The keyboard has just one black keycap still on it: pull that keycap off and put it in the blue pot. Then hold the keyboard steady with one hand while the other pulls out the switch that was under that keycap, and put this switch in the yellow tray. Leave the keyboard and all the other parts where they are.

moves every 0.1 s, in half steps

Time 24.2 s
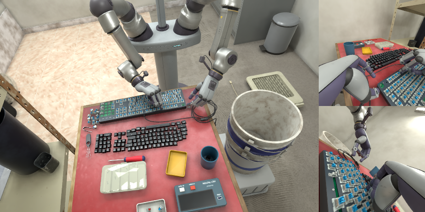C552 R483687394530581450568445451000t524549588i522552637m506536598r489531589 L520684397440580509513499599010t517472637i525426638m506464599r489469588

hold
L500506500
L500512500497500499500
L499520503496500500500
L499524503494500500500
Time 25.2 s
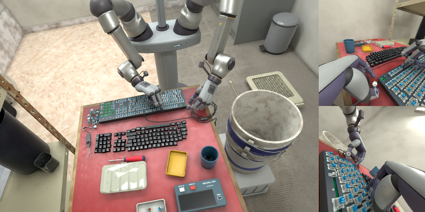C552 R483687394530581450568445451000t524549588i522552637m505536598r489531589 L520693398440580504513504599010t517472637i525426638m506464599r489469588

L499508498
L498506501
L498506501t499499500i500501500
Lt499496500i500504500
Li500504500
Li499505500
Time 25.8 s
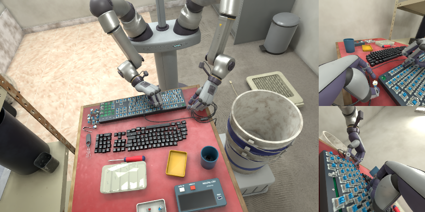C552 R483687394530581450568445451000t524549588i522552637m506536598r489531589 L520694398440580504513504599006t519470637i524429638m506464599r489469588

Lt498497500i500505500
Lt498497500i500505500
Lt498496500i500505500
Lt498496500i500505500
Lt498496500i500505500
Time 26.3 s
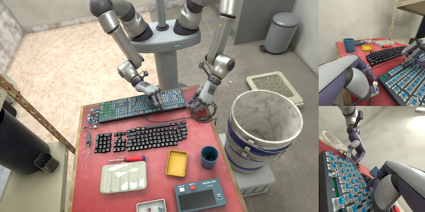C552 R483687394530581450568445451000t524549588i522552637m506536598r489531589 L520694398440580504513504599000t519466637i523437638m505464599r489469588

Lt497495500i499505500
Lt498498499i500502499
Lt498494498i500505498m500501497r500500498
Lt498490497i499509496m500502495r500502495
Lt498489497i499510496m500502495
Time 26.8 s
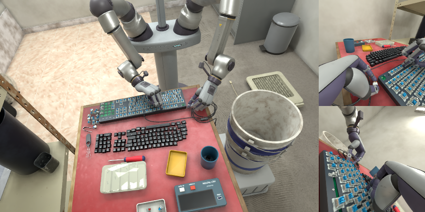C552 R483687394530581450568445451000t524549588i522552637m506536598r489531589 L520694398440580504513504599000t519464637i523439638m506465595r489471585

Lt499489497i499510496m500502495r500501495
Lm500502495r500501495
Lm500502495r500501495
Lm500502495r500501495
Lm500501495r500501495
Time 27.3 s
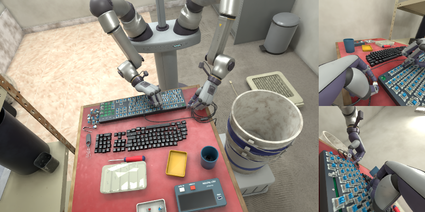C552 R483687394530581450568445451000t524549588i522552637m506536598r489531589 L520694398440580504513504599000t519464637i523440638m506468588r489472577

Lm500501495r500501495
L500502500m500501495r500500495
L500500500m500501495r500500496
L499494498
Ri499494497 L500492500t500493498i499507497m500499497
